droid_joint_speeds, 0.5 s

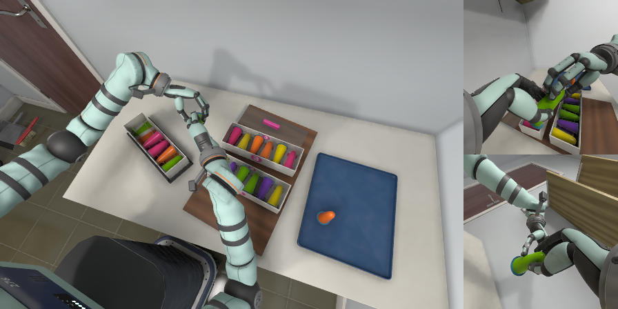R joints 36 23 -12 115 61 -52 -4, 553 -50 271, 62 48 -62, 33 56 76, 20, tips 13 22 105, 18 55 106, 3 55 105. L joints 69 17 -16 66 108 -94 28, 575 -33 260, -39 -50 -77, -66 74 -14, 23, tips 13 -21 104, 18 -56 105, 4 -57 105. Torso joints 237. Base. Camera 317 -292 760, 36 22 -91, 43 -90 -5

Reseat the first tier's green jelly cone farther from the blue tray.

[-0.01, 0.03, 0.02, 0.05, 0.01, -0.03, 0.04, 0.51, 0.000, -0.019, 0.000, -0.002, 0.019, 0.000, 0.000, 0.019, 0.000, 0.00, 0.00, 0.00, 0.01, 0.00, 0.00, 0.00, 0.90, 0.000, 0.000, 0.000, 0.000, 0.004, 0.001, 0.000, 0.003, 0.001, 0.000, 0.000, 0.000, 0.000]
